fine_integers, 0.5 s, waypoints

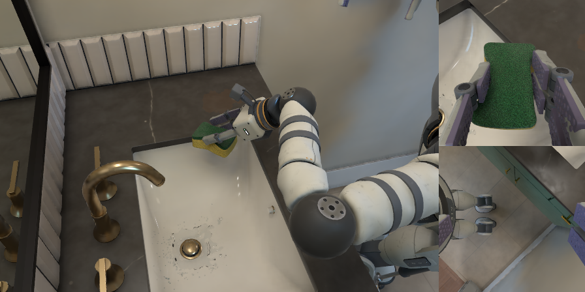R 283 -13 1097, -4 43 -90, 100 -1 -5, 120. L 510 246 856, 76 7 -65, 9 -100 -1, 44. Camera 193 767 1475, 34 -58 -74, -86 -51 0
28327,-1316,109718,-19706,-19363,-3990,11996,50957,24624,85560,-28102,-1132,-12954,4392

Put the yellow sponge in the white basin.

28324,-1313,109717,-19720,-19371,-3986,11994,44729,33921,80735,-29109,197,-11861,4170
